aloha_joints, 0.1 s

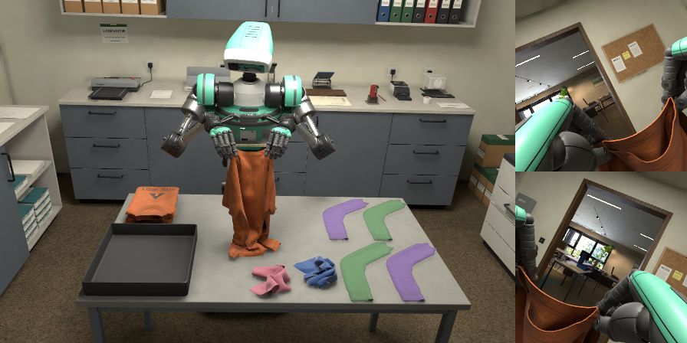R joints 47 26 -29 109 23 -54 34, 618 -67 369, 60 36 -72, 73 13 67, 0, tips 13 43 125, 21 53 126, 2 49 126, -12 46 122, -28 49 109. L joints 47 26 -30 111 20 -55 37, 613 60 370, 61 -35 -71, -73 11 -68, 0, tips 14 -41 125, 21 -53 126, 2 -49 126, -13 -47 121, -28 -49 109. Torso joints 317. Base. Camera 2073 -55 1012, -90 5 -44, 4 100 3
[0.814, 0.458, -0.529, 1.930, 0.347, -0.959, 0.644, 0.00, 0.014, -0.041, 0.125, 0.021, -0.053, 0.126, 0.002, -0.049, 0.126, -0.013, -0.047, 0.121, -0.028, -0.049, 0.109, 0.812, 0.459, -0.503, 1.906, 0.393, -0.942, 0.587, 0.00, 0.013, 0.043, 0.125, 0.021, 0.053, 0.126, 0.002, 0.049, 0.126, -0.012, 0.046, 0.122, -0.028, 0.049, 0.109, 0.317, 0.000, 0.000, 0.000]

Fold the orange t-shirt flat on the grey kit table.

[0.764, 0.480, -0.528, 1.996, 0.346, -1.010, 0.665, 0.00, 0.019, -0.075, 0.108, 0.019, -0.031, 0.117, 0.005, -0.040, 0.121, -0.013, -0.048, 0.122, -0.028, -0.049, 0.109, 0.759, 0.485, -0.498, 1.974, 0.400, -0.988, 0.608, 0.00, 0.019, 0.077, 0.109, 0.019, 0.031, 0.117, 0.005, 0.039, 0.120, -0.012, 0.047, 0.122, -0.028, 0.049, 0.109, 0.317, 0.000, 0.000, 0.000]
